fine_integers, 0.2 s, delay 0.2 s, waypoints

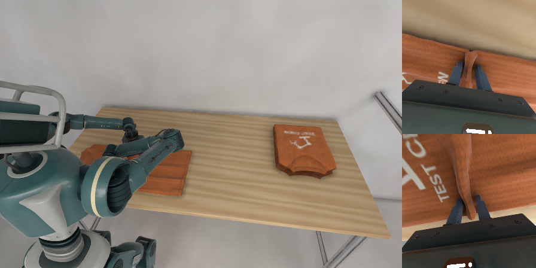R 312 -37 816, -1 0 -100, 5 -100 0, 30. L 513 -35 816, 1 0 -100, 3 -100 0, 30. Base. Camera -308 -576 1751, 73 15 -67, 17 -99 -4
31188,-3747,81629,31406,718,-101,3011,51297,-3463,81649,31391,414,160,2965,0,0,0

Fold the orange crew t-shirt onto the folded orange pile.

31190,-3801,81309,31388,768,-111,2933,51336,-3393,81274,31482,382,-91,2906,23,-12,1
